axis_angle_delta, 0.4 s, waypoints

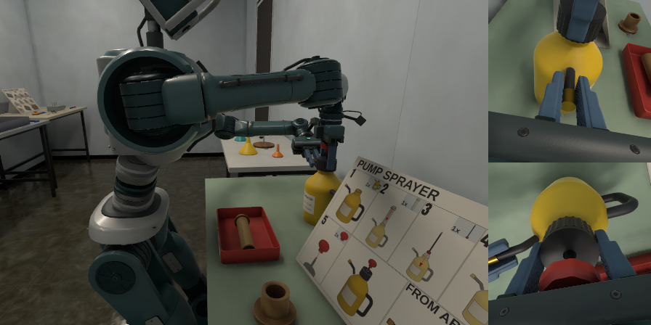R 508 64 195, 0 -1 -100, -9 -100 1, 57. L 510 156 165, -2 -91 -42, -100 2 -1, 16. Base. Camera 132 -750 448, 14 95 -29, 99 -14 1

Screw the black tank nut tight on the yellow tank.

right position: 0.0 0.0 0.0; rotation: 0.00 0.00 -1.00 28.4; gripper: 4.6
left position: 0.0 0.0 0.0; rotation: -0.63 0.33 0.70 0.1; gripper: 0.7
base: 0.0 0.0 0.0
